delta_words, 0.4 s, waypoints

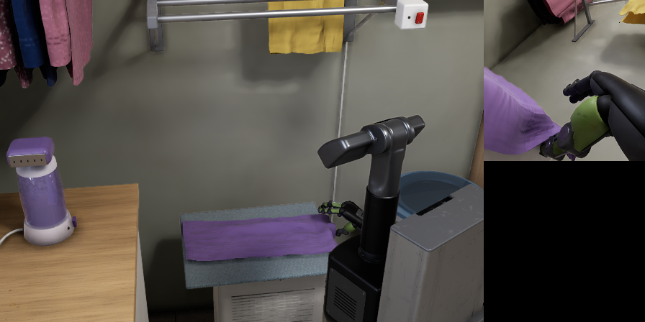R 267 1102 1541, -76 53 37, -47 -85 24, 75, tips 16 4 113, 25 95 111, 7 95 114, -13 46 64, -26 44 58. Camera 1149, 0 50 87, 100 1 0

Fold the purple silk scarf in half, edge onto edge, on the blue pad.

R left 20 up 19 near 11 tipnear 4 ccw 16 tipright 15 open 1t500500500i500500500m500501500r500500500l500500500
